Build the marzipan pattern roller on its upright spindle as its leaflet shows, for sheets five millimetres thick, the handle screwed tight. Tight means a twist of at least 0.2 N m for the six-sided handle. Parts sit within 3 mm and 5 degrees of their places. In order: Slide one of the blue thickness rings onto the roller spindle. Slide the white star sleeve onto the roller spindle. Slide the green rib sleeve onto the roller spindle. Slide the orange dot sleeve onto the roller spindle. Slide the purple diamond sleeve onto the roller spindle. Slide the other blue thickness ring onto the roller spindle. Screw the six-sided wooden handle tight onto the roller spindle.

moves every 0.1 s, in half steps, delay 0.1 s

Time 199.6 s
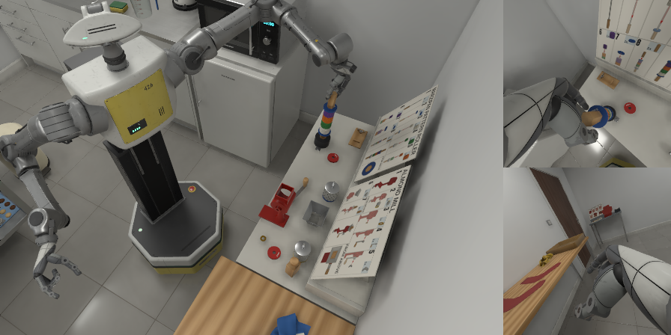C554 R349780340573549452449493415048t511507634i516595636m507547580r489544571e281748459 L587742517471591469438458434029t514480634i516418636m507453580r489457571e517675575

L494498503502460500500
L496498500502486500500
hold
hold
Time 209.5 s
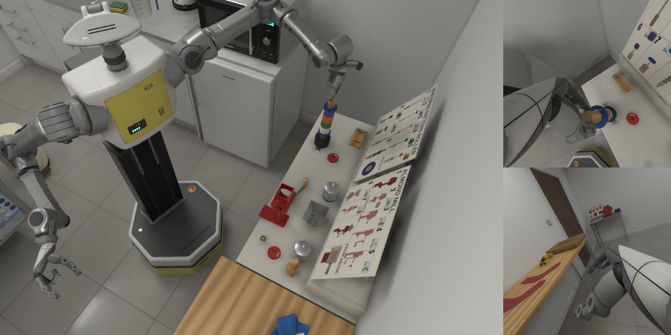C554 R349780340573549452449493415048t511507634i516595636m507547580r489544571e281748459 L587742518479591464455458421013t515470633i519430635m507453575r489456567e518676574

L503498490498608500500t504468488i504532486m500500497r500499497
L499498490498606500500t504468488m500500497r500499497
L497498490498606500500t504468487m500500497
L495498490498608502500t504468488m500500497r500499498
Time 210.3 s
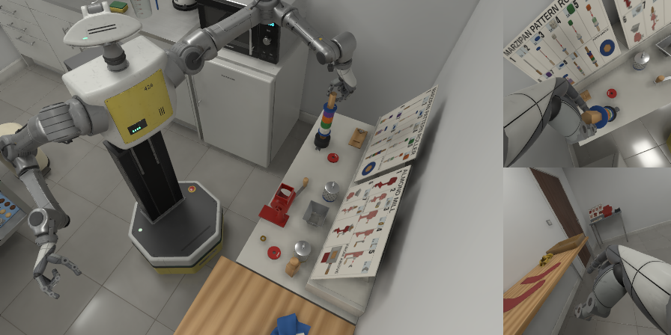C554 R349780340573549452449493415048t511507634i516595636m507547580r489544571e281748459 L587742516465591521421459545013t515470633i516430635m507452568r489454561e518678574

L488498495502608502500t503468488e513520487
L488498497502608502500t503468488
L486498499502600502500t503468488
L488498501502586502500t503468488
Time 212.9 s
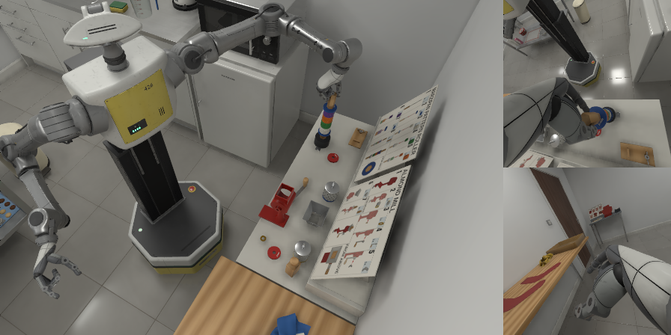C554 R349780340573549452449493415048t511507634i516595636m507547580r489544571e281748459 L585742517542591503591458507018t515473634i516427635m507451567r488453560e523688569

L496462500t499508500i501491500m500501506r500502505
L490438499t498511500i500488500r501503507
L478420500t498510500i500489500m500500506r501503507
L454424502t499509500i500490500m499500506r500501506e476434520
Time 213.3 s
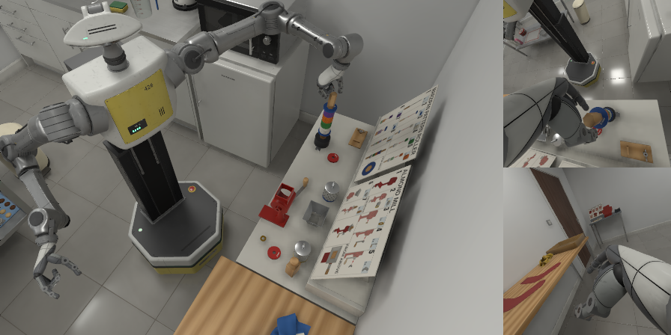C554 R349780340573549452449493415048t511507634i516595636m507547580r489544571e281748459 L585736517542591503590458507029t513481634i516418635m507452572r489456565e523685569

L422444503t498509500i500491500m499501506r500500504
L402464503t499506500m500501504
L400474503
L416480502
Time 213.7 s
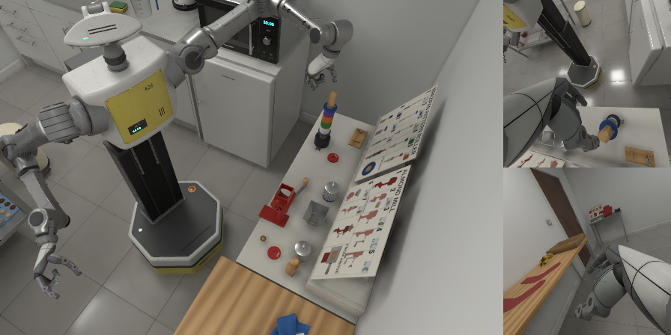C554 R349780340573549452449493415048t511507634i516595636m507547580r489544571e281748459 L571724517543590504590457507046t512492634i516406635m506453579r489457571e514666575

L440486501
L464494501
hold
hold
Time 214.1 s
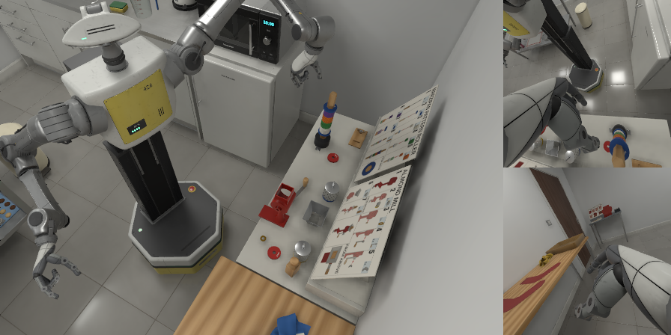C554 R349780340573549452448493415048t511507634i516595636m507547580r489544571e281748459 L558721517543590504590457507047t512493634i516406635m507453580r489456571e504647575

hold
L498498500
hold
hold
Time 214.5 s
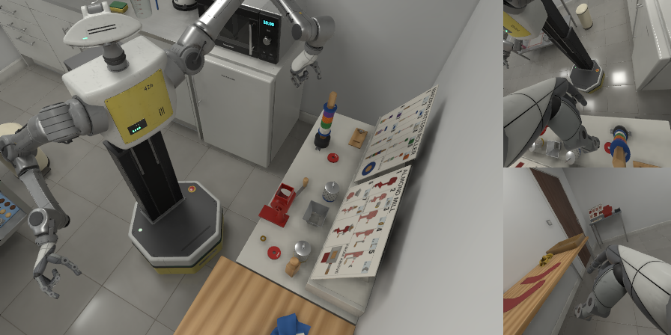C554 R349780340573549452449493415048t511507634i516595636m507547580r489544571e281748459 L558721517542591503590458507047t512493634i516406635m507453580r489456571e503647575

hold
hold
hold
hold
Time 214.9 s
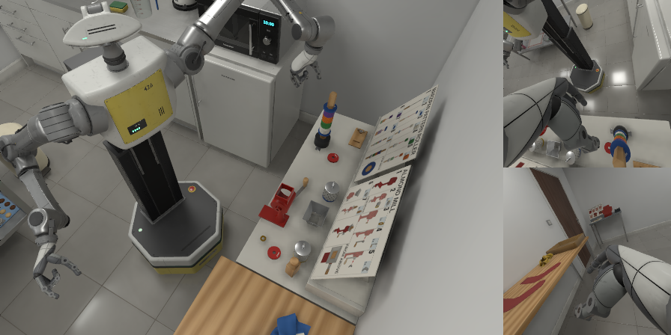C554 R349780340573549452449493415048t511507634i516595636m507547580r489544571e281748459 L558721517542591503590458507047t512493634i516406635m507453580r489456571e503647575

hold
hold
hold
hold
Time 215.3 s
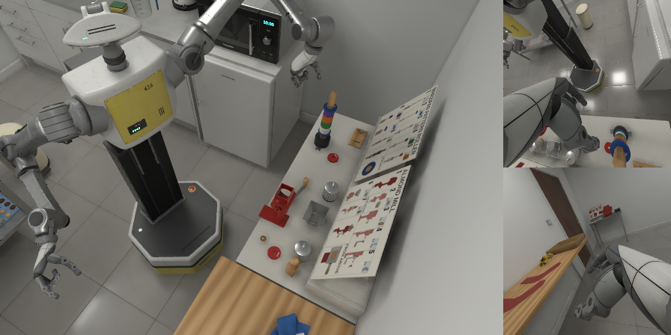C554 R349780340573549452449493415048t511507634i516595636m507547580r489544571e281748459 L558721517542591503590458507047t512493634i516406635m507453580r489456571e503647575

done
